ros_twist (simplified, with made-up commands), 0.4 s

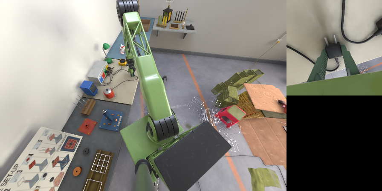R 810 -170 6, 0 0 -100, 61 -79 0, 36. Base. Camera -1 160 922, 45 -27 -85, -51 -86 0

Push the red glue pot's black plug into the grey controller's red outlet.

twist: {linear: {x: 0.004, y: 0.009, z: 0.039}, angular: {x: 0.00, y: 0.00, z: 0.01}}
gripper: {position: 0.027}
cmd_vel: {linear: {x: 0.000, y: 0.000}, angular: {z: 0.000}}
